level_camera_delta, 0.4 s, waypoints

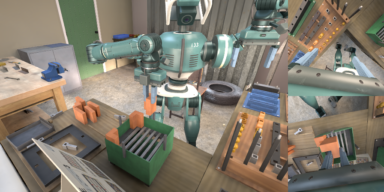R 18 296 522, -1 100 1, 83 1 -56, 21. L 407 179 579, 0 100 0, -99 0 14, 110. Base. Camera 574, -1 48 88, 100 2 0

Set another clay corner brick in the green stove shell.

R561518462499498499479 L500500500500500500500 B500500500
